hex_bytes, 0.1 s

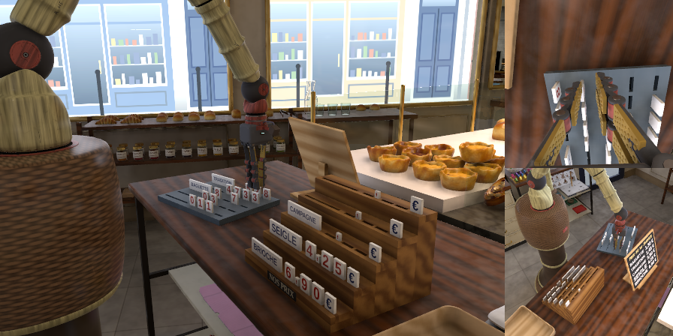R 6 375 1279, 0 100 -1, -74 0 -67, 21. Base. Camera 473, -1 25 97, 100 2 0

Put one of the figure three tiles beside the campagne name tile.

7B57D7830800800800D74800800800
